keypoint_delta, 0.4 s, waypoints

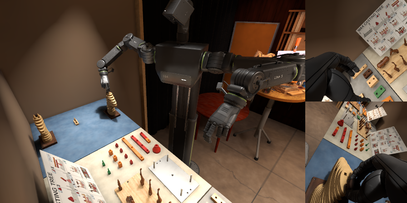R -370 556 1139, -3 100 -2, 33 -1 -94, 17, tips 13 24 104, 19 53 105, 6 54 105, -8 36 47, -18 35 43. L 200 369 399, 0 100 0, 80 0 61, 53, tips 12 -7 105, 20 -72 105, 5 -72 105, -8 -33 55, -18 -33 50. Base. Camera 789, -1 51 86, 100 2 0

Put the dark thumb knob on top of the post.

R498499500506500486496500514t501519494i499492498m500491497r500499500l501499501 L498500500496500498503500503t500500500i500500500m500500500r500500500l500500499
